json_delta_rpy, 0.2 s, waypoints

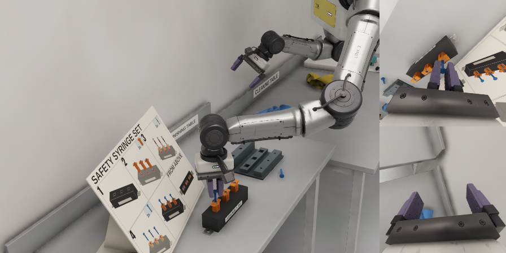R 314 -238 151, 67 0 -74, 58 -62 52, 94. L 538 496 109, 0 0 -100, 100 2 0, 13. Base. Camera 682 1614 837, -7 -90 -43, -99 10 -5

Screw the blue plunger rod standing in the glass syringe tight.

{"right": {"position": {"x": -0.2, "y": -0.3, "z": 0.1}}, "left": {"position": {"x": -0.1, "y": 0.0, "z": -0.9}, "rotation": {"roll": 0.0, "pitch": 0.0, "yaw": -26.5}, "grip": 0.10}}
